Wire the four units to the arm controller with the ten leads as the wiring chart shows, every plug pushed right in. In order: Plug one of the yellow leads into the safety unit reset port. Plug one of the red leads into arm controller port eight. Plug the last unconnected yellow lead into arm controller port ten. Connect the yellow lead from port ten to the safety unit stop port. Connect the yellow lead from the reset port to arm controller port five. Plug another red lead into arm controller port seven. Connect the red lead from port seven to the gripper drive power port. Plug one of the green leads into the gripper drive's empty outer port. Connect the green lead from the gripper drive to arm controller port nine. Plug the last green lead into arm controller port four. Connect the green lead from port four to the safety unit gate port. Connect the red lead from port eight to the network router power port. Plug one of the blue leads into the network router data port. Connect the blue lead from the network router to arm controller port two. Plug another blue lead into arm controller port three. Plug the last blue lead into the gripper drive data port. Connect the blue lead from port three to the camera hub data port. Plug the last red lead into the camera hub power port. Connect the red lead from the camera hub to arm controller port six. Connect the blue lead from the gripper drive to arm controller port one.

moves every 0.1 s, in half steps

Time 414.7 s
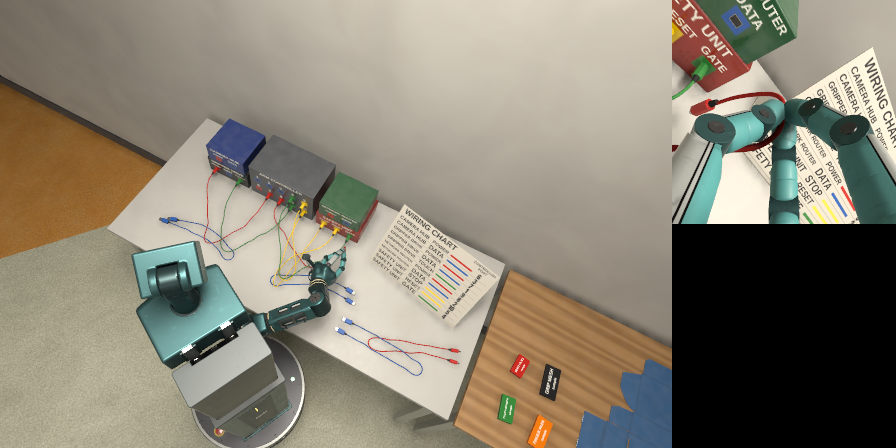C561 R530865419559516579574450455000t500493654i506504654m495503653e447862347

R504492496500520500500
R502498496502520500500
R502502494502518500500
R504502494500518500500
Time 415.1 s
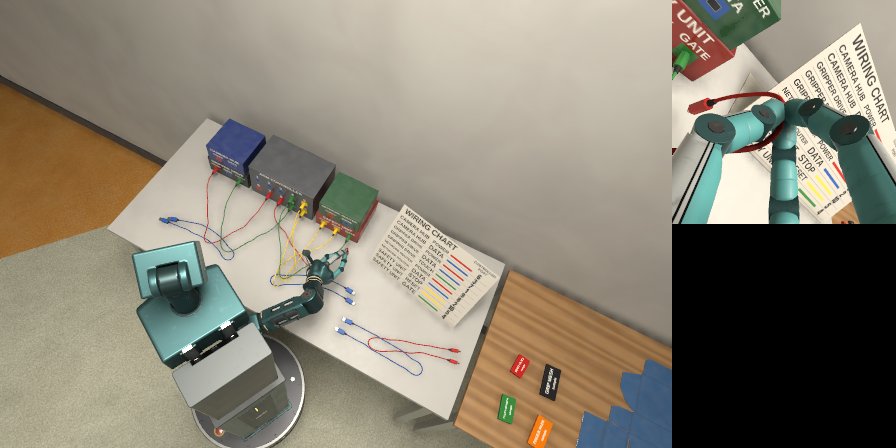C561 R531864418570515570567451444000t500493654i506504654m495503653e442864347

R504504494500518500500
R506502494500518500500
R504502496500518500500
R504502496500518500500
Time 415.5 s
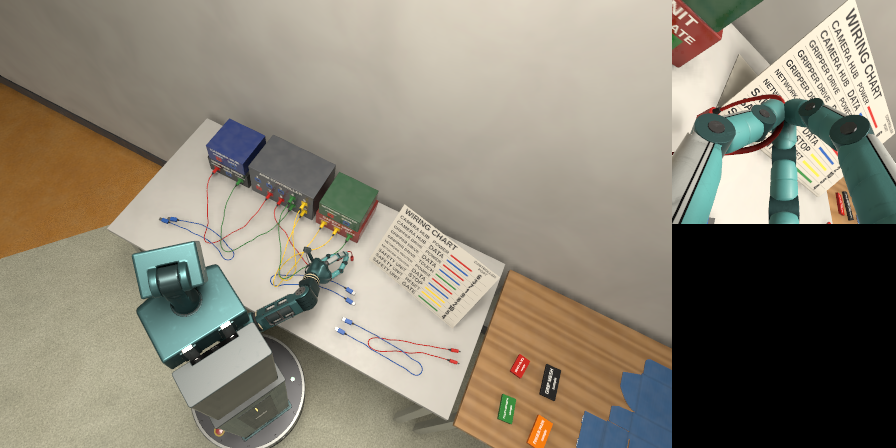C561 R532865416579516560559451436000t500493654i506504654m495503653e438864346

R504502496500518500500
R504504494500520500500
R504504494500520500500
R504502494500518500500
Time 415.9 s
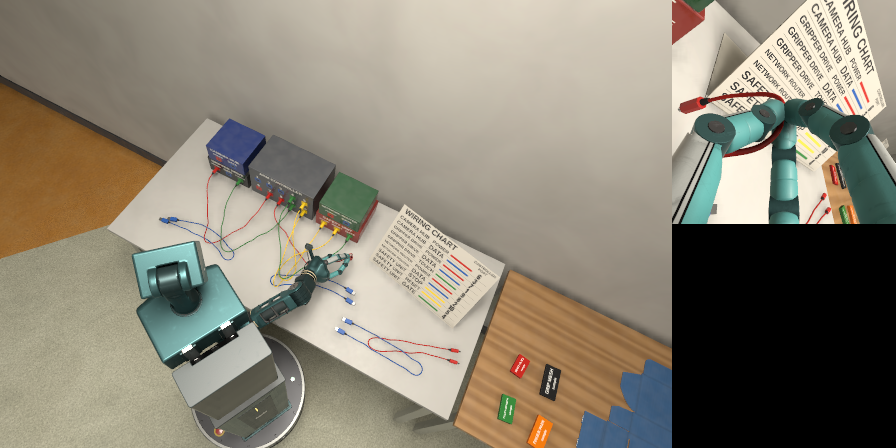C561 R533866415586516548549451428000t500493654i506504654m495503653e435865346

R504502496500518500500
R504502496500518500500
R506502494500518500500
R504504496500518500500
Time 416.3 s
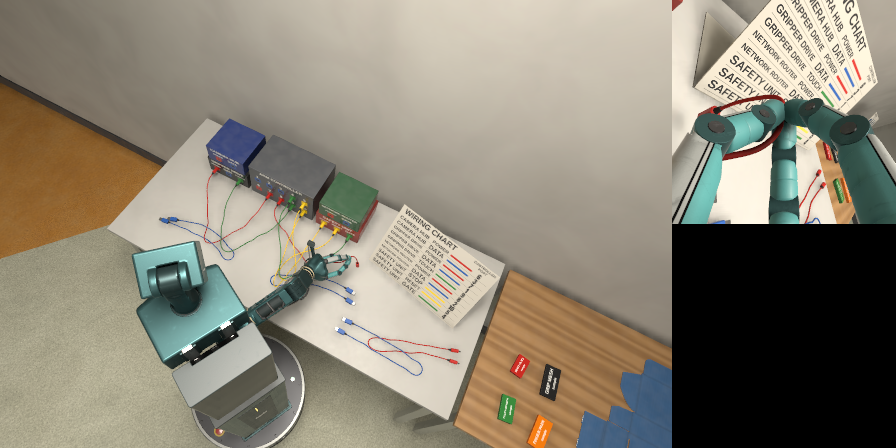C561 R535866413592516536539451422000t500493654i506504654m495503653e434865346

R502510496500516500500
R500518496500512500500
R500524498500510500500
R498528498500508502500
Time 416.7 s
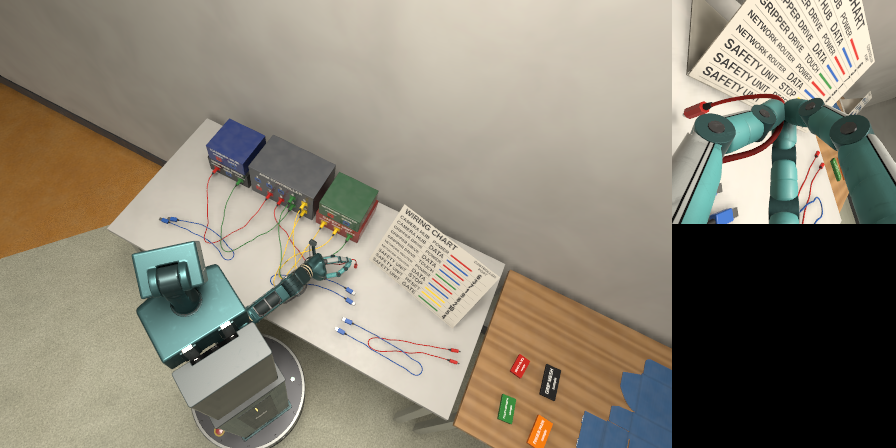C561 R535870412595516526531451419000t500493654i507504654m495503653e432865346

R498530498500508502500
R496530498498508502500
R488528500498506506500
R478528502498502510500
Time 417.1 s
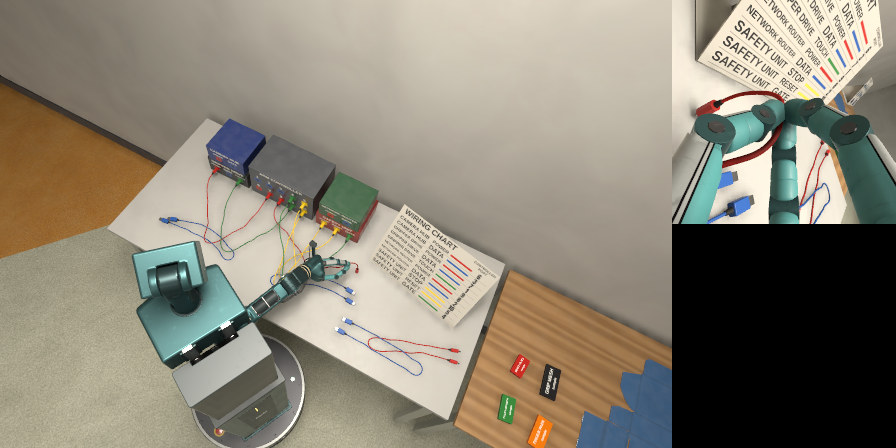C561 R535876412596518521527451417000t500493654i506504654m495503653e431865346

R470528503496500514500
R468526501496500516500
R468524503496500516500
R470526503496500514500
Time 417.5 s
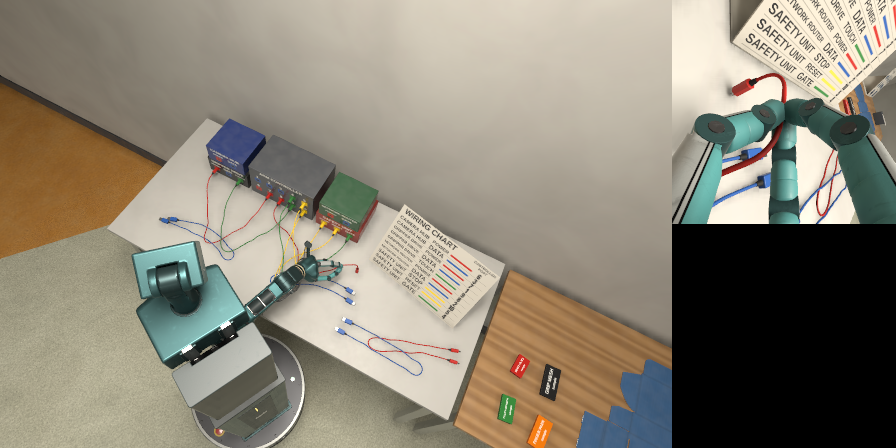C561 R527882412593530520533452418000t500493654i506504654m495503653e429865345

R472528503496500516500
R476530503496498518500
R478528504496498518500
R480530504496498518500
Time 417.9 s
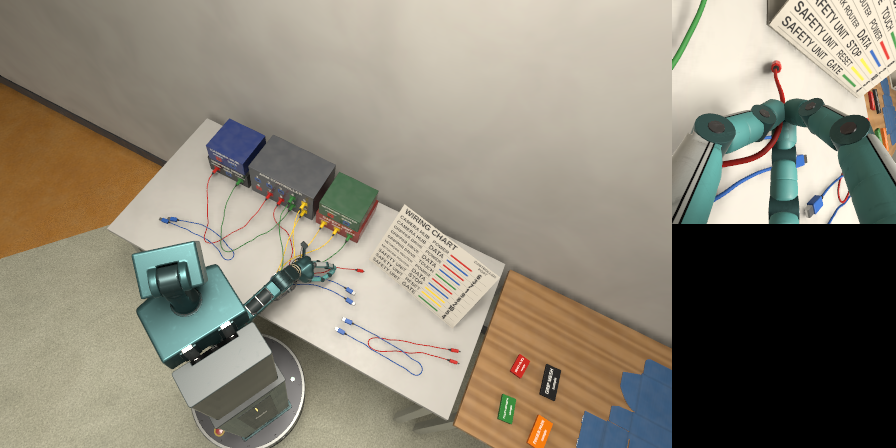C561 R521889413589542520539454420000t500493654i506504654m495503653e428865344

R480530504496496518500
R480530502496496518500
R482526502496498516500
R486520502496498512500
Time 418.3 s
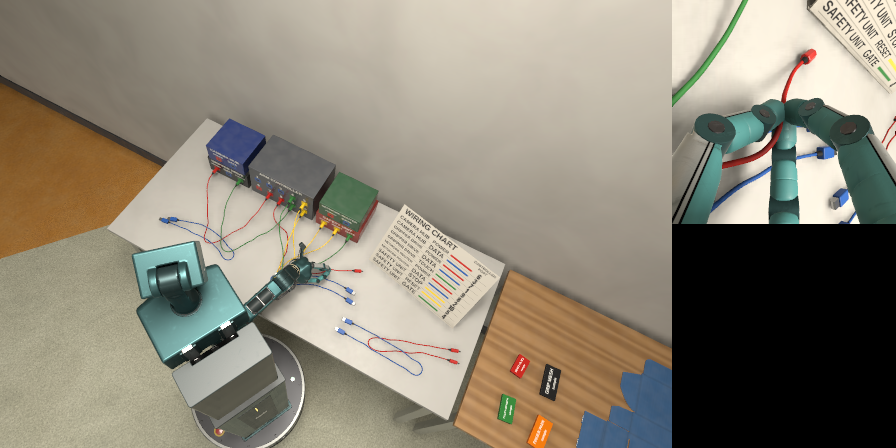C561 R517896414582553520546458422000t500493654i506504654m495503653e429865345

R490512502
R496504500500500502500
hold
hold
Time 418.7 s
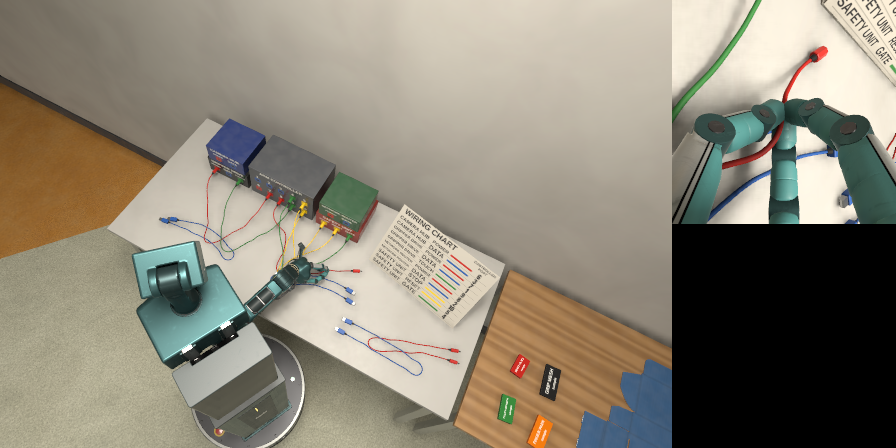C561 R516897414581556520548458423000t500493654i506504654m495503653e429865345

hold
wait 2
Rt500513493i484491490m513492491
Rt500502496i495497494m503498495
Rt500489499i507504497m492505498
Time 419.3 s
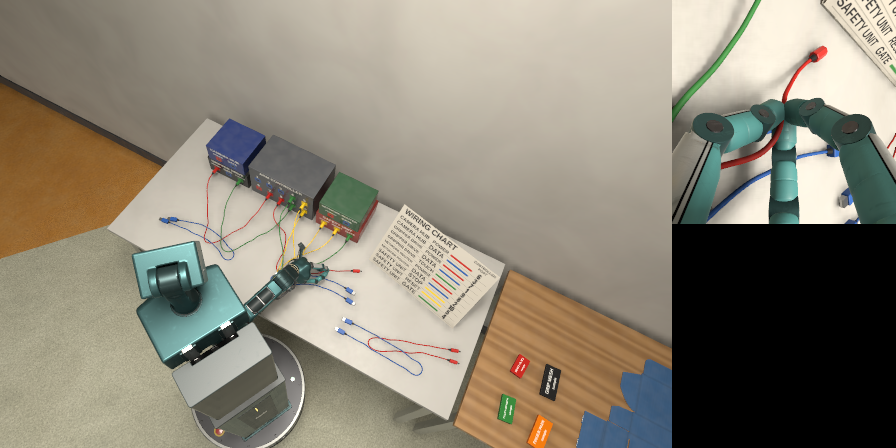C561 R516897414581556520548458423000t500492653i507504653m494503652e429865345

Rt500487499i511507498m488507499
Rt500486500i513507500m486508501
Rt500493500i509505501m491505502
Rt500498500i503502501m497502501
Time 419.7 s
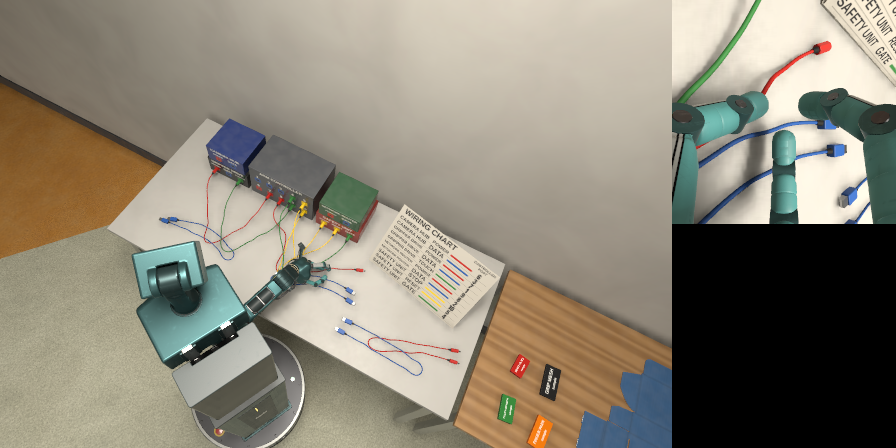C561 R516897414581556520548458423026t500478652i518510652m482510652e429865345

Rt500501500
R504494502
R508482502
R512474502
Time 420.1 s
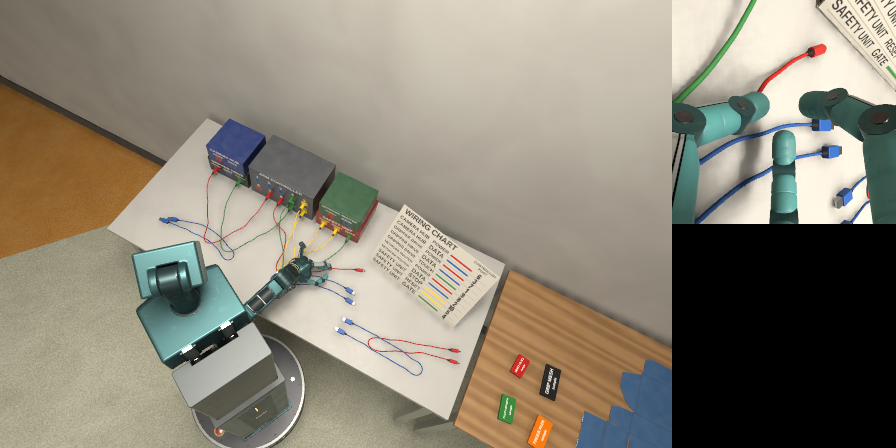C561 R517896414581556520548458423026t500479653i518511653m482511653e430865345

R514470504
R520478506
R534492509
R544502513500498500500
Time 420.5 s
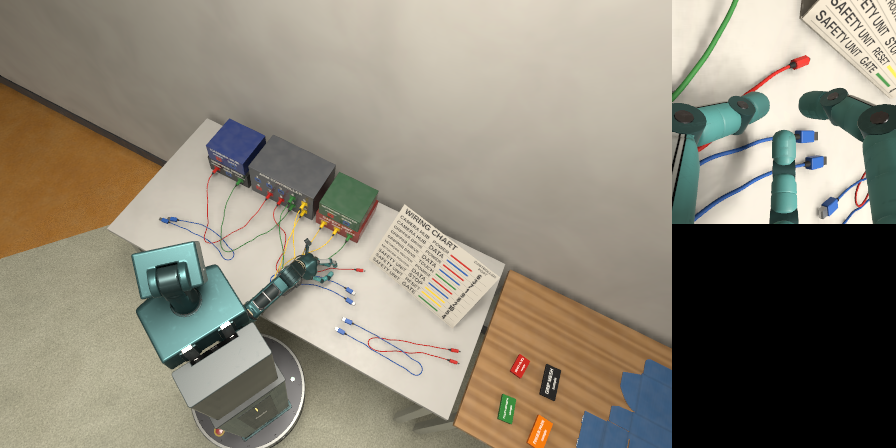C561 R523892416581556520548458423025t500479653i518511653m482511653e434865349

R548504515
R546504513500498500500
R538504511
R526502505
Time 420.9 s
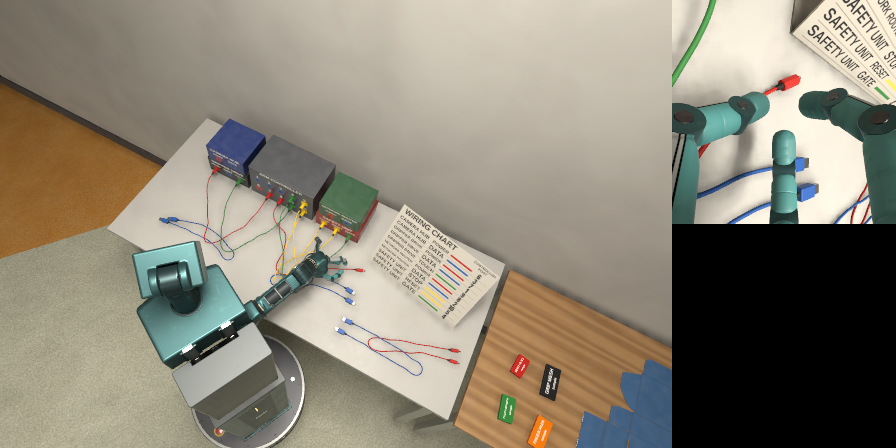C561 R532893419580556521549458423025t500479653i518511653m482511653e442863353

hold
R500500500
hold
hold
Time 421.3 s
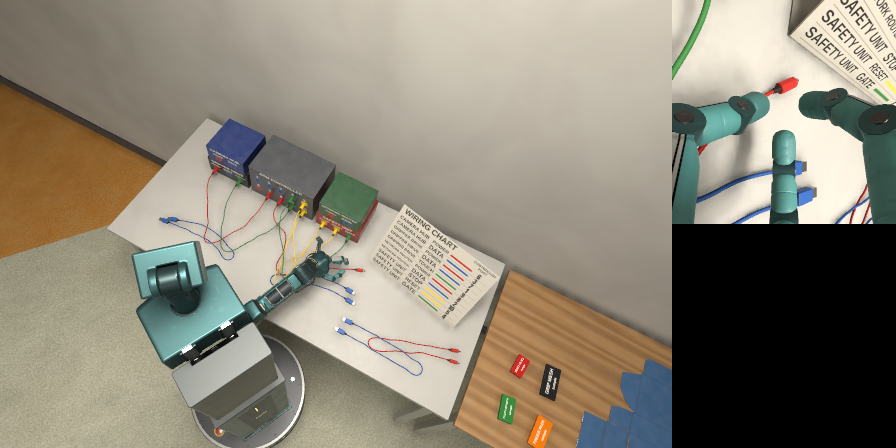C561 R533892419580556521549458423025t500479653i518511653m482511653e443863354

R510504502500506502500
R520510504500512502500
R526512505500516500500
R528512505500520500500
